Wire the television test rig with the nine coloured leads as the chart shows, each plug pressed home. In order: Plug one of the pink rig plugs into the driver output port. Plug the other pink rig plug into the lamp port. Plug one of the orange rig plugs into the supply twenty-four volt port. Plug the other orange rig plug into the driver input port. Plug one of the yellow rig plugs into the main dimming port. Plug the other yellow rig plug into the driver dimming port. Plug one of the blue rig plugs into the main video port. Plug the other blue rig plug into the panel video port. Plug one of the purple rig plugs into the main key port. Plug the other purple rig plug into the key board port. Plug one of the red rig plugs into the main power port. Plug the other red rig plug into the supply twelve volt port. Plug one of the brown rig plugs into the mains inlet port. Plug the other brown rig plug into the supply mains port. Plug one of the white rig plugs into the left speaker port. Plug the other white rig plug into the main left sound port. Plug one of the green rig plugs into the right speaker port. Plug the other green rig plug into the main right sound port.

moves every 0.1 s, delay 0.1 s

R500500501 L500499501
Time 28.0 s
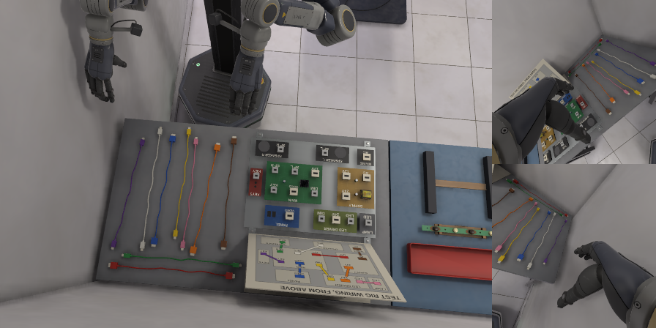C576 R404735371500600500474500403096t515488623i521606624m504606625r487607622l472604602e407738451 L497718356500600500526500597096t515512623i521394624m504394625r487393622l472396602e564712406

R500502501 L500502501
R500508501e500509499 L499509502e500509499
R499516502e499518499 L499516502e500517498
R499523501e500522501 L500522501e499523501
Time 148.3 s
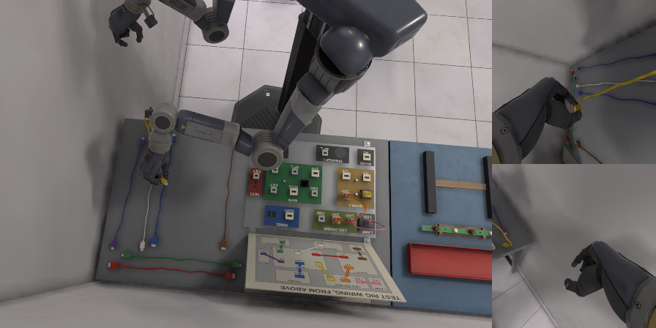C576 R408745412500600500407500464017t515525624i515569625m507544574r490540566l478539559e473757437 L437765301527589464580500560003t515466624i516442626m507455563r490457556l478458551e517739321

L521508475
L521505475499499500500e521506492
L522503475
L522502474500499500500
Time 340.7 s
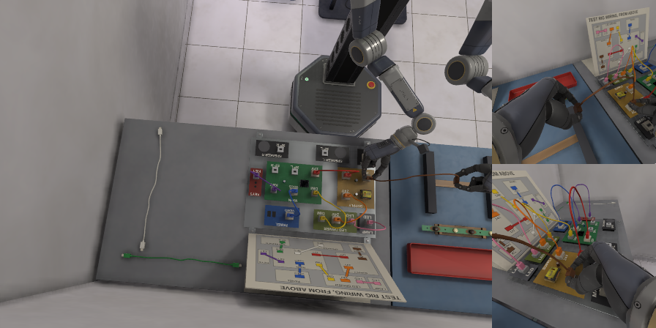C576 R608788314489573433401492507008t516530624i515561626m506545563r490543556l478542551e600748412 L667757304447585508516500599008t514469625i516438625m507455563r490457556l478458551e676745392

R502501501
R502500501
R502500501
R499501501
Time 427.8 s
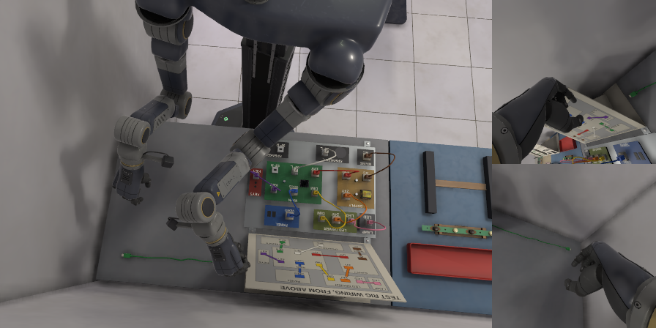C576 R426749289505600498460500408017t515524624i515570625m506543574r490540566l478539559e445756365 L497734244550586502496500600017t515476624i515431625m506456574r490459566l478461560e505737321

R502499501 B513488499
B508493499
hold
hold
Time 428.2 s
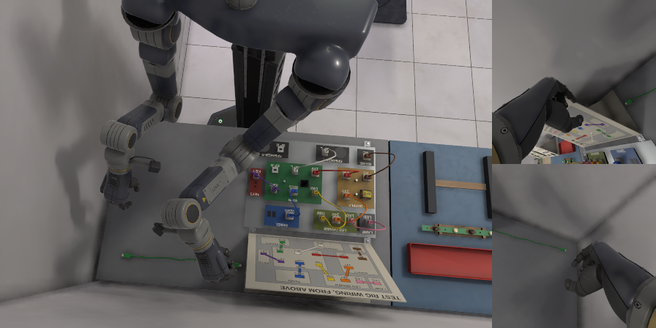C576 R419749287505600498460500408017t515524624i515570625m506543574r490540566l478539559e437756362 L491735241550586502496500600017t515476624i515431625m506456574r490459566l478461560e498737318

hold
hold
hold
hold
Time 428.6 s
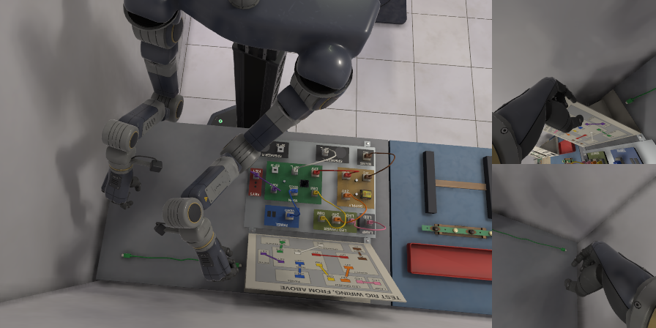C576 R420749287504600498460500408017t515524624i515570625m506543574r490540566l478539559e438756362 L492734241550586501496500600017t515476624i515431625m506456574r490459566l478461560e498737318

hold
hold
hold
L501507500500500499500
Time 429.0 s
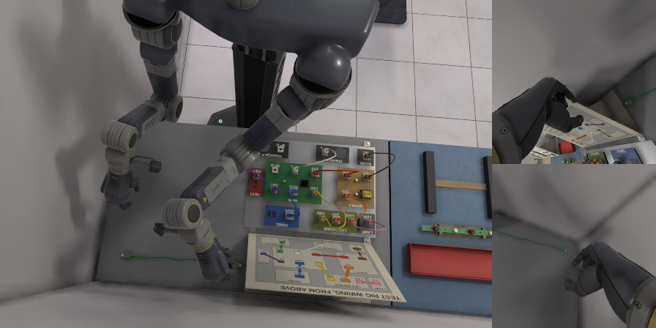C576 R420749287504600498460500408017t515524624i515570625m506543574r490540566l478539559e437756362 L491734241550586501496500600017t515476624i515431625m506456574r490459566l478461560e498737318

L501518499500501498500
L502531498500502497500
L503541498500502496500
L503547498500502495500
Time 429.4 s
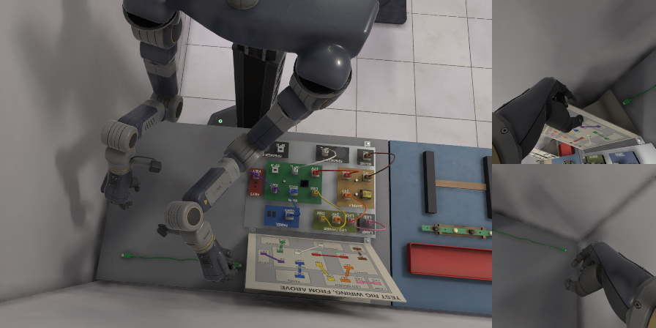C576 R420749287504600498460500408017t515524624i515570625m506543574r490540566l478539559e437756362 L492745240554584501498500600017t515476624i515431625m506456574r490459566l478461560e501741320

L503548497500502495500
L503549497500502496500
L502549497499503496500
L502547497499503496500
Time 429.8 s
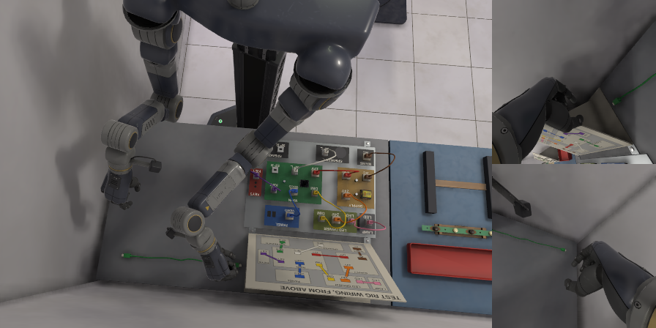C576 R420749287504600498460500408017t515524624i515570625m506543574r490540566l478539559e437756361 L493767239560580499501500600017t515476624i515431625m506456574r490459566l478461560e508747324

L503545498500502496500
L502542499500501497500
L501536500
L501525500
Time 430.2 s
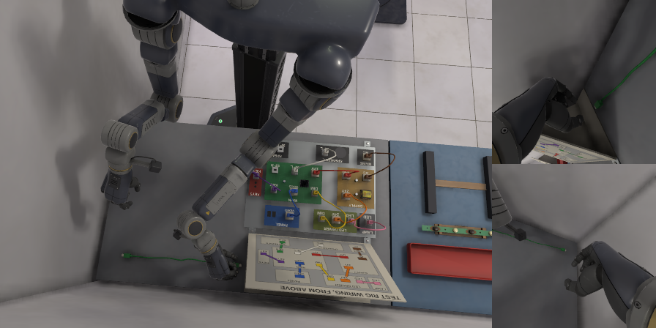C576 R420749287504600498460500408017t515524624i515570625m506543574r490540566l478539559e437756362 L494786237564576498504500600017t515476624i515431625m506456574r490459566l478461560e512750325

L501515500
L501506501
hold
L500499501
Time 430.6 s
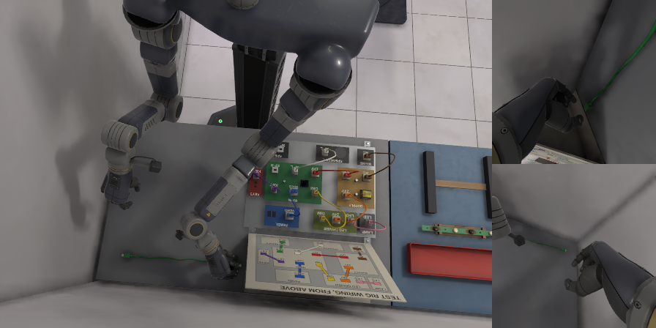C576 R420749287504600498460500408017t515524624i515570625m506543574r490540566l478539559e437756362 L494792237564577498504500600017t515476624i515431625m506456574r490459566l478461560e513751325

hold
L500501501t500496500i499504500
L500509501500501497500t501495500i500505500
L499516501499502493500t500495500i500505500
L499517500499501493500t500496500i500506500
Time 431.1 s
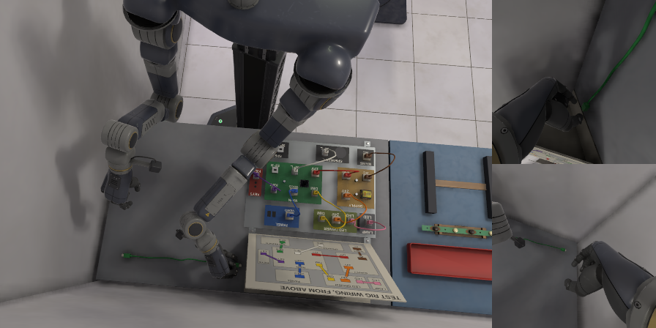C576 R420749287504600498460500408017t515524624i515570625m506543574r490540566l478539559e437756362 L493795237567574497505500600012t515472624i515434626m506456574r490459566l478461560e513750325

L499513500499501494500t500496500i500505500
L500507501499501496500i500506500
Lt500496500i501506500
Lt500496500i501506500
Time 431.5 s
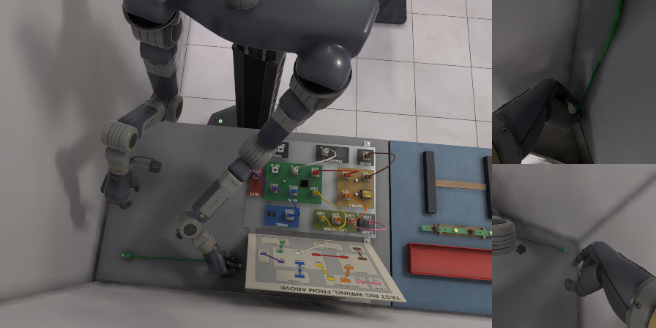C576 R420749287504600498460500408017t515524624i515570625m506543574r490540566l478539559e437756362 L493800237573569495506501600005t515468624i515440626m506456574r490459566l478461560e511749323

Lt501500500i500503499
Lt500495498i501508497m500500499r500500499
L501499501t501490496i502513495m500500497r500500497l501500497
L500492501t502485495i503515494
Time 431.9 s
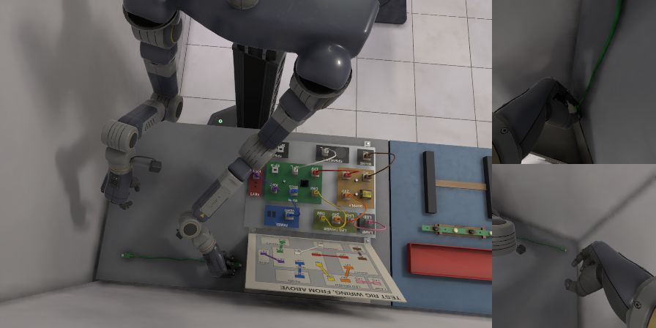C576 R420749287504600498460500408017t515524624i515570625m506543574r490540566l478539559e437756362 L493799237572569495506501600003t515467624i516442626m506456574r490459565l478461559e511749323

L498483501t501488497i502512496m500500497r500500497
L496471501500500501500t501493498i501507498m500500497r500500497l501499497e495499504
R500500500 L495464502501501503500t501494498i501505498m500500497
R499503496500499502500 L495467502502502507500i501506498m500500497r500500497l500500498
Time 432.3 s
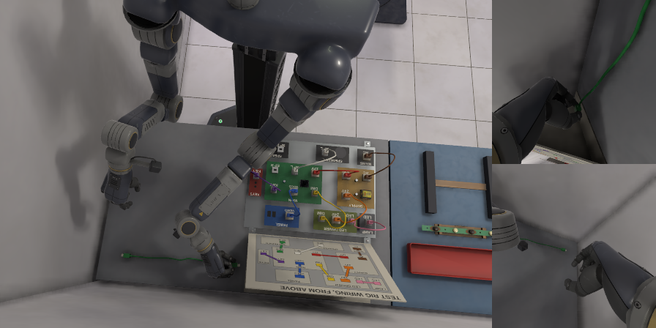C576 R420749287504600498460500408017t515524624i515570625m506543574r490540566l478539559e437756361 L492790237571570495507500600003t515467624i516442626m506456570r490459561l479460555e510749324

R498507490501497505500 L495475501503503510500t501493498i501507498m500500497l500500498
R496514482502495510500 L495482501503504513500t501494499i501506498m500500497r499499498l500499498
R493519475503494513500 L495486501504505516500
R492521472503494514500 L495487501504505516500
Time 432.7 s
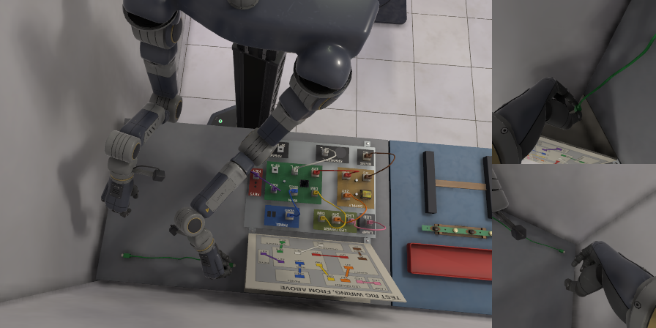C576 R418754281494600500466498406017t515524624i515570625m506543574r490540566l478539559e437756361 L488781238558581495512498599003t515467624i516443626m506456566r490459559l479460553e511750326

R492522471503493515500 L495487501504505516500i500506498r500499499
R492524470503493516500 L495487501504505516500
R492524470503493516500 L495487501503505516500
R492523471503492515500 L495488501503505516500
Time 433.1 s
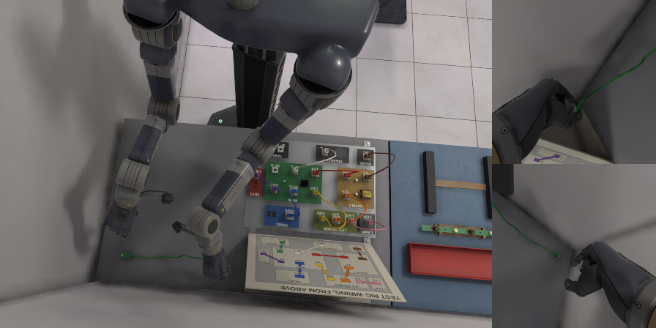C576 R413764267471596504476497403017t515524624i515570625m506543574r490540566l478539559e436755358 L485776238535593496521496598003t515467624i516442625m506456566r490458558l479459552e512751328

R491523471503492515500 L496488500504504516500
R491524471502493515500 L495488500504504516500
R492524471502493515500 L495488501504505516500
R492525473503493514500 L495488501504505516500
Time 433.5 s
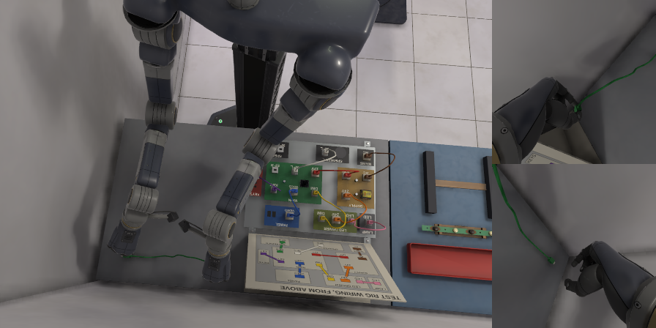C576 R408775254450586505488498401017t515524624i515570625m506543574r490540566l478539559e435752353 L481771238511599499529497596003t515467624i516442625m506456566r490458558l479459552e513752327

R493525476502494513500 L496489500503505515500
R495527484501496509500 L497491501502504511500
R498528492500497504500 L498494501502502507500
R500522498 L499497501501501504500
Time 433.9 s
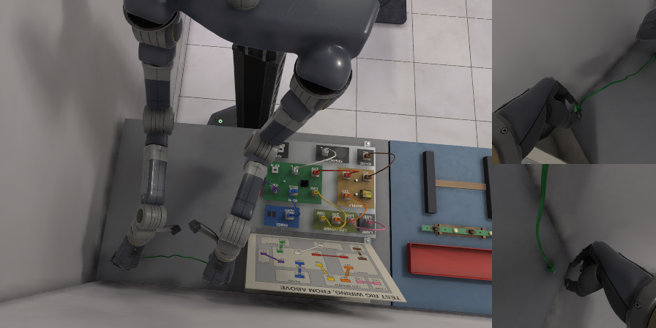C576 R405786244436577504495501400017t515524624i515570625m506543574r490540566l478539559e434749347 L479767238492600503536500593003t515467624i516442625m506456566r490458558l479459552e514751326

R500515501
R500507502
hold
hold
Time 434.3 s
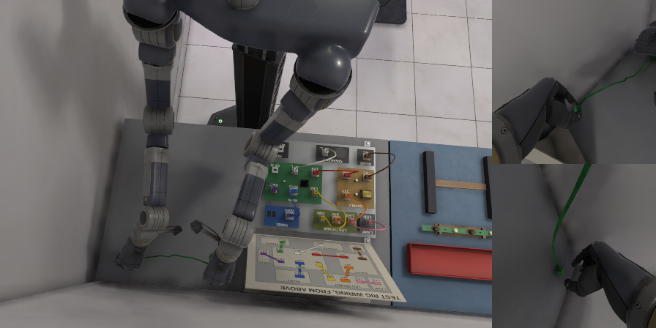C576 R405792244436577502496500400017t515524624i515570625m506543574r490540566l478539559e434749347 L479766238490599504536500593003t515467624i516442625m506456566r490458558l479459552e514751326

R500500501500500501500
hold
R500499501500500500500
R499503500500501500500t500504500i500496500
R498512500500502501500
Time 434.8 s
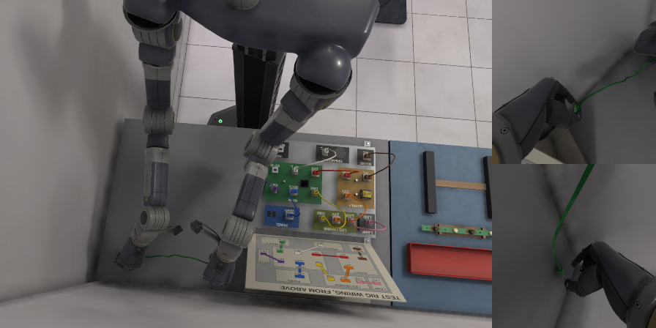C576 R405792244436576502496500400017t515524624i515570625m506543574r490540566l478539559e434749347 L479766238490599504536500593003t515467624i516442625m506456566r490458558l479459552e514751326

R498517500500503503500t500504500i500495500
R499515499500504503500t500504500i500495500
R501509500500503502500i500495500
R501504501t500503500i500495500
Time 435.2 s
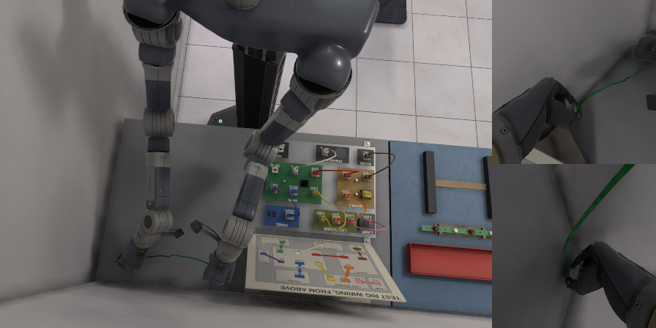C576 R404798244433574506492500400010t515529624i515564625m506543574r490540566l478539559e435747344 L479766238490599504536500593003t515467624i516442625m506456566r490458558l479459552e514751326

Rt500503500i501495500
Rt500504500i501495500
Rt500504500i501494500 L500499501
Rt500502500i501493499
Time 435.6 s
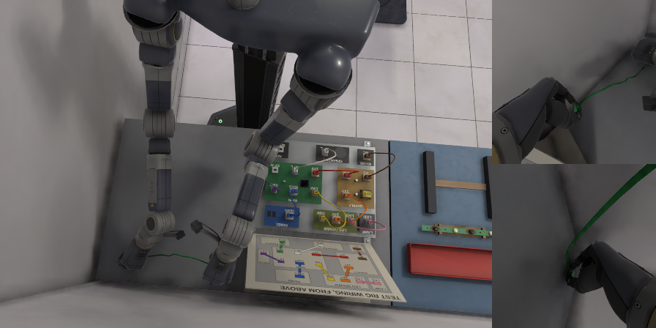C576 R404799244433574506491500400004t515532624i516560626m506543574r490540566l478539559e435747344 L479766238490599504536500593003t515467624i516442625m506456566r490458558l479459552e514751326

R501497502t500504499i501493498
R503490502t501510497i502489496m500500497r500500497l501500498
R507478501t501511496 L500497501500499501500
R511467500499501500500t501507498i501494498m500500497r500500497l501501497 L500492500501497502500
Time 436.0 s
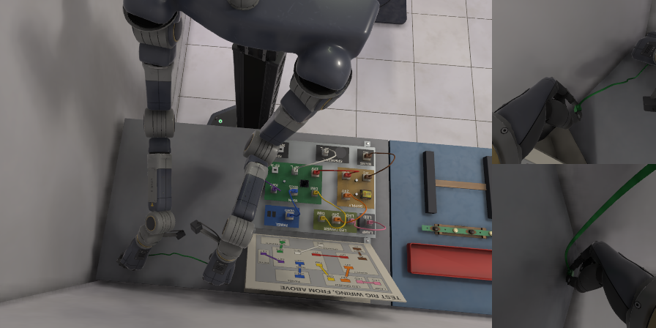C576 R404798244433574506491500400003t515533625i516557626m506543573r490540566l478539559e436747344 L479766238490599504536500593003t515467624i516442625m506456566r490458558l479459552e514751326

R512465500497503499500m500500497r500500497 L499486498501495504500
R511472501495506497500m500500497r500500497l500500498 L498477496501492507500
R508480502493510496500m500500497r500500497l500500498 L496471495501489509500e485490494
R505485502490512495500m500500497r500500497l500500498 L495469495502488510500
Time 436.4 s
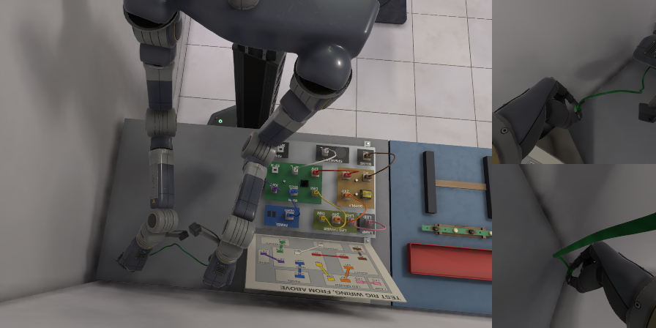C576 R409784244435576506486496401002t515533624i516558626m506544569r490540562l479540556e437748345 L478760237483598504529501596003t515467624i516442625m506456566r490458558l479459552e511750324

R505488503489512494500r500501498l500501498 L495468495502488511500
R505489504489513494500m500501498 L496467495501488510500
R505489503489513494500 L496467495501489510500
R505489503490512495500r500501499 L497469495502489510500t501493498i501505499
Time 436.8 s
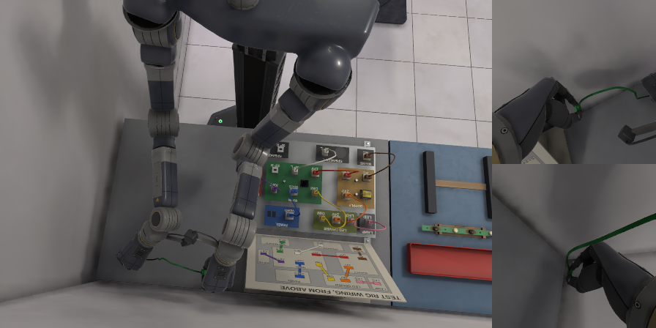C576 R412779245443582505466483407003t515533624i516558626m506544566r490541559l478541553e439748344 L475746234467594501510502599003t515467624i516442625m506456566r490458558l479459552e505745321

R505489503490512495500 L497474495502490508500
R505489503489513494500 L498481497501493505500
R505489503489513494500 L498489499500496503500
R505489504490513494500 L500495501
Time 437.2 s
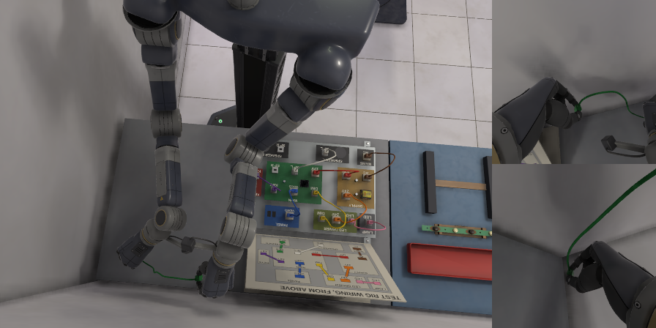C576 R414775245452588501448472420003t515533624i516558626m506545565r490542558l478541553e441748344 L473735231456590498496500600003t515467624i516442626m506456565r490458558l479459552e500740318

R506489504490512494500 L500498501500500501500
R505489503489512495500
R505489503489513495500 L501500501
R506490504489513494500
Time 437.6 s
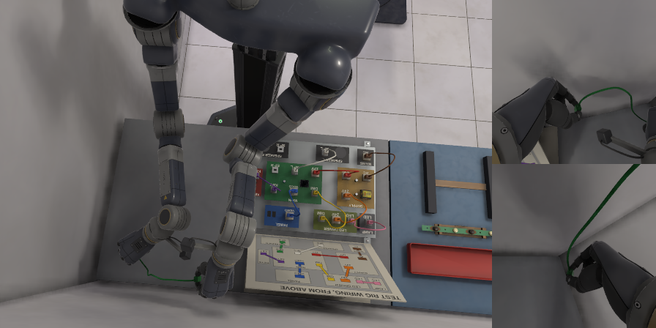C576 R417770246460591495431466437003t515533624i516558626m506545565r490542558l478541553e443747343 L473734231454589497494500600003t515467624i516442626m506456565r490458558l479459552e500739318

R505489504489513494500
R505489504490512494500
R505489504490512494500
R505490504490513494500
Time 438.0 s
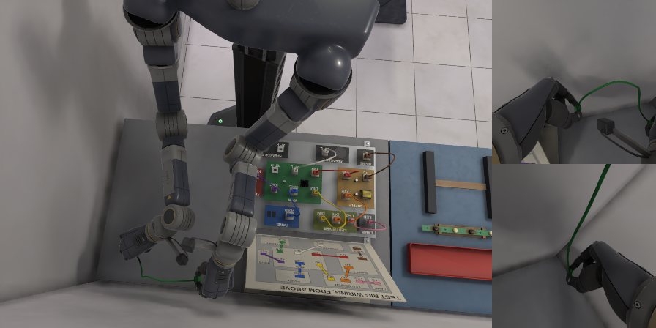C576 R419766247467593486417464457003t515533624i516558626m506545565r490542558l478541553e446746342 L473734231454589497494500600003t515467624i516442626m506456565r490458558l479459552e500739318

R506490504489513495500
R505490504489513495500
R505490504489512494500
R506490504490512494500
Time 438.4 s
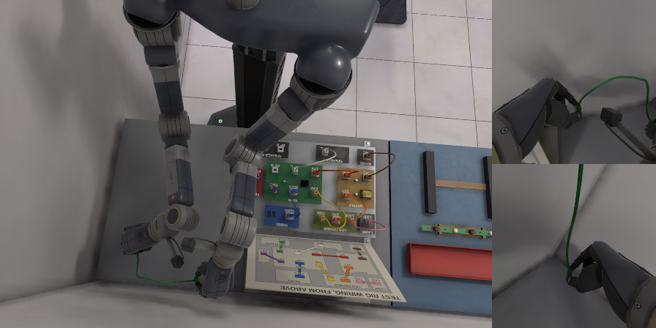C576 R422762248472593477408467481003t515533624i516558626m506545565r490542558l478541553e448745340 L473734231454589497494500600003t515467624i516442626m506456565r490458558l479459552e500739318

R506490504490513494500
R506490504489513494500 L500499501
R505489504489512494500
R505489504490512494500
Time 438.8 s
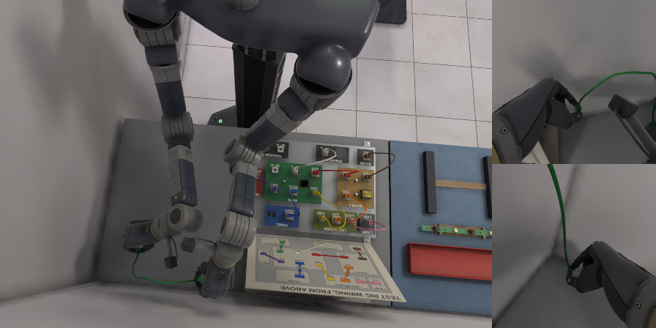C576 R424757249475591467403475504003t515533624i516558626m506545565r490542558l478541553e451744339 L473734231454589497494500600003t515467624i516442626m506456565r490458558l479459552e500739318

R506490504490513494500
R506491504489513495500
R506491504489512495500
R506490504490512494500
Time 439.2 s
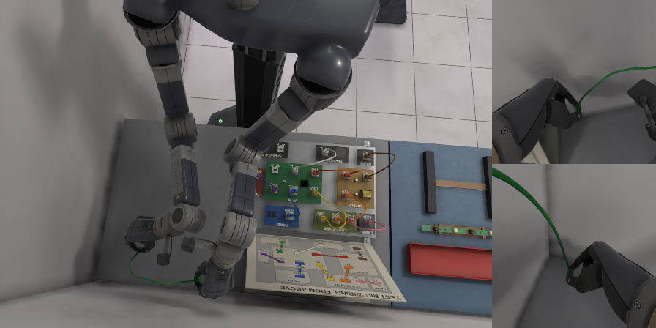C576 R427753250476587457405487526003t515533624i516558626m506545565r490542558l478541553e454742337 L473734231454589497494500600003t515467624i516442626m506456565r490458558l479459552e500739318

R505491503492511495500t502506498i500494498
R503494502494507496500
R502497502496504498500
hold
